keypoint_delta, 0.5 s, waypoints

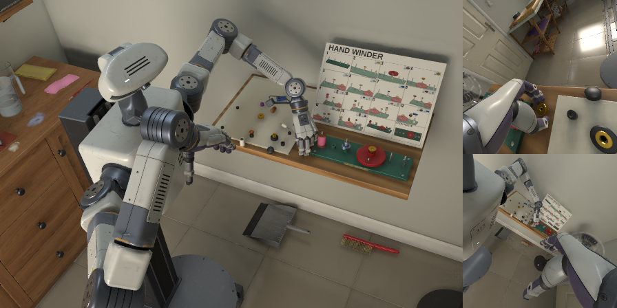R -127 728 722, -1 100 0, 53 0 85, 96, tips 15 -12 123, 21 106 124, 4 106 125, -13 107 122, -28 104 102. L 148 1172 1205, 0 100 0, -22 0 98, 33, tips 15 -23 124, 24 -71 125, 7 -71 125, -10 -40 66, -21 -39 60. Base. Camera 1186, -6 70 71, 100 9 0

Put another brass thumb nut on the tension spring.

R500500500 L500500500503500487497500513t500493500i500508500m500509500r500500499l500500499 B500500500
